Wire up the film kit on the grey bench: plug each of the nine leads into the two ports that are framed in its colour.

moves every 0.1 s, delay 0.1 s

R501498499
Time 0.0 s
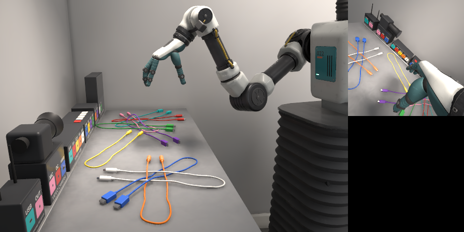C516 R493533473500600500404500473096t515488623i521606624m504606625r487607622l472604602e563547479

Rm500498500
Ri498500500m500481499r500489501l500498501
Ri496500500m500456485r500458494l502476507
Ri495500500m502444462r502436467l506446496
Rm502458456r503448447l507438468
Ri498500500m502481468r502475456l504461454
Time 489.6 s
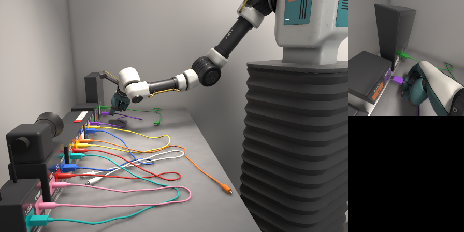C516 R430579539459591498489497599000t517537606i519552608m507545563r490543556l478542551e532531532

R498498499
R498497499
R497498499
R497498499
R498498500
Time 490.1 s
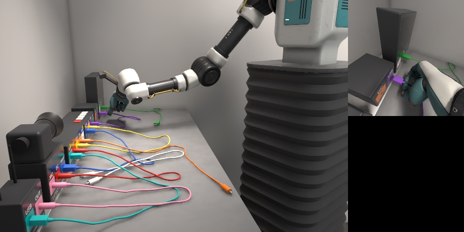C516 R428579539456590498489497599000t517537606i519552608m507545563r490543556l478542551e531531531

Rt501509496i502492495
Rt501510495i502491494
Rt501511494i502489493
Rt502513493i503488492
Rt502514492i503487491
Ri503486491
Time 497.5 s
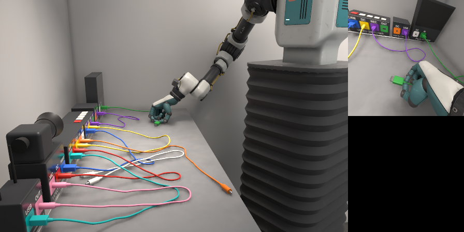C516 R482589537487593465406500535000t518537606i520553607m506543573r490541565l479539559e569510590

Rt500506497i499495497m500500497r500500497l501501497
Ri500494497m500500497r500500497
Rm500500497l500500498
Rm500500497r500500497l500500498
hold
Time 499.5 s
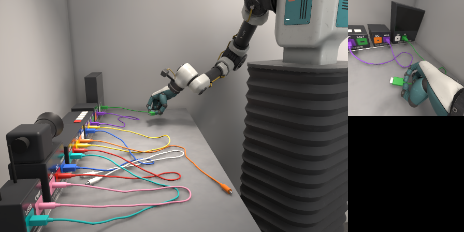C516 R478578535474593474429500570000t517537606i522552608m506545562r490543556l478542551e570521581

B518511500
B526515499
B525515499
B516509500
hold
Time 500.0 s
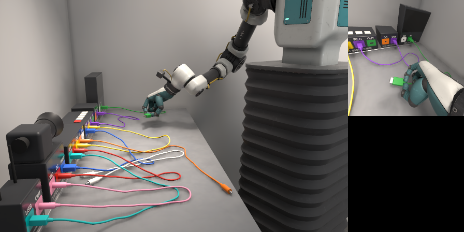C516 R473578523474593474429500570000t517537606i522552608m506545562r490543556l478542551e565521570

R503499507
hold
hold
hold
hold
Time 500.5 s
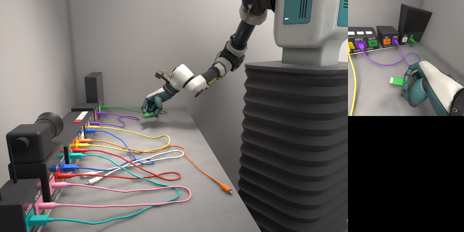C516 R474578525474593473429500570000t517537606i522552608m506545562r490543556l478542551e565521570

hold
hold
hold
hold
hold
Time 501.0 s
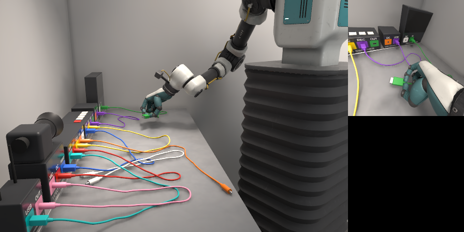C516 R473578524474593474429500570000t517537606i522552608m506545562r490543556l478542551e565520570

R496490497500503500500
R490482495500507499500
R480475492501512499500
R473474489501518498500
R467480487500522497500t501508496i499493496
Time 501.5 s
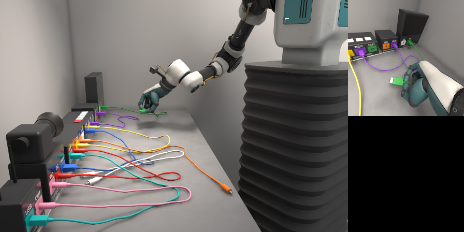C516 R467571522471593478439500579000t517537606i522552608m506545562r490543556l478542551e557527562

R464489486500524497500
R461496485500526497500t501509495i499492495
R459501483499528497500t501511494i500490493
R463508485499525497500t502512494i501489493
R471515488500520498500t502513493i500488492
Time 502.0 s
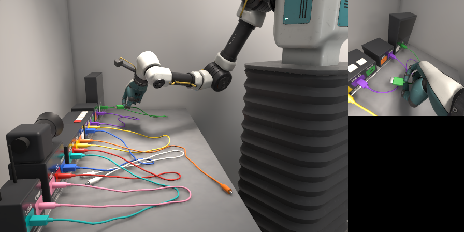C516 R447568515470595490482505598000t517537606i521552608m506545562r490543556l478542551e537536524

R478520492500515499500t502515492i502486491
R482520494499510500500
R485516496500506501500
R488510498500503501500t503515491
R493504499500501500500i503486490
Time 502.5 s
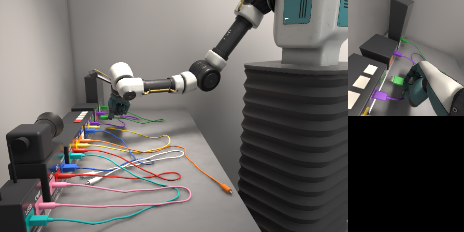C516 R435579512470595496503505600000t517538607i519552608m506545562r490543556l478542551e527531509

Rt502513493i502488492
Rt502509496i502492495
Rt501507496i501493495
Rt502507496
hold
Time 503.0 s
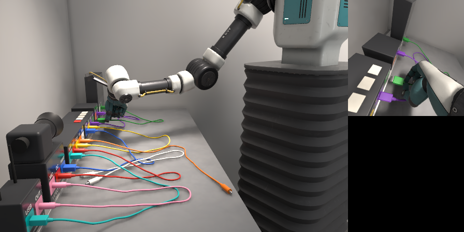C516 R434579512470595496504505600000t516537607i519552608m506545562r490543556l478542551e526531508

hold
hold
hold
R503497500
hold
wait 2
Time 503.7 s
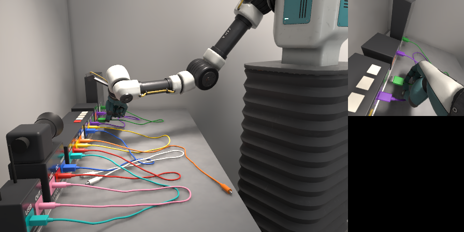C516 R434579512470595496503505600000t517537606i519552608m506545562r490543556l478542551e526531509

R498497500499500499500
R496497500498500498500
R496498500499500498500
R497498500
R498498500
